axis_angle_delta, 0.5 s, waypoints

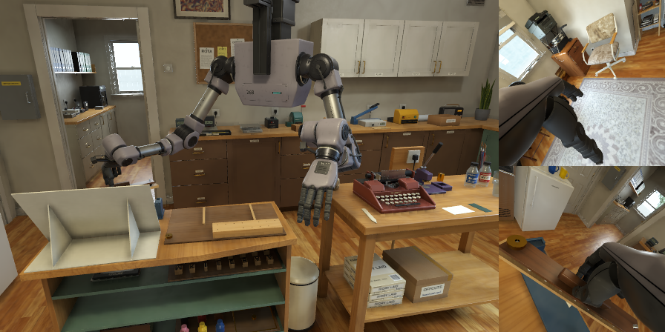R 447 -557 1012, 0 1 -100, -37 -93 -1, 12, tips 15 33 124, 22 59 125, 5 59 125, -12 43 56, -28 40 51. L 488 351 1125, 0 0 -100, -100 0 0, 96, tips 15 12 123, 26 -105 124, 5 -106 125, -16 -106 122, -40 -102 103. Base. Camera 1197 568 1478, -83 -48 -30, -50 87 -1

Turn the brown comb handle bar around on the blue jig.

right position: 0.3 -0.4 0.4; rotation: -0.01 0.01 -1.00 22.0; gripper: 0.0; thumb: 0.4 3.1 -1.4; index: -0.1 -1.7 -0.6; middle: 0.0 -1.4 -0.8; ring: 0.0 0.0 0.0; little: 0.0 0.0 0.0
left position: 0.1 0.0 0.0; rotation: -0.99 -0.12 -0.12 0.1; thumb: 0.0 0.0 0.0
